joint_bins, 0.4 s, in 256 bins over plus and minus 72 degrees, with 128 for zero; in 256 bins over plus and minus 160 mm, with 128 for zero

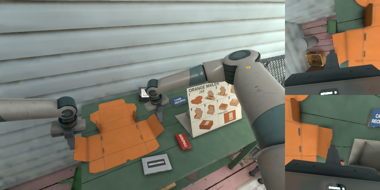R joints 99 32 -121 99 86 -74 59, 620 -244 65, 3 -23 -97, 13 -96 23, 0. L joints 96 38 -116 110 84 -80 81, 549 253 64, -3 22 -97, 14 -96 -22, 0. Torso joints 711. Base. Camera 140 -19 650, 78 -18 -60, -22 -97 0

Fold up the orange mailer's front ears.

130 122 126 130 126 120 135 0 129 120 127 126 131 119 133 0 128 128 128 128
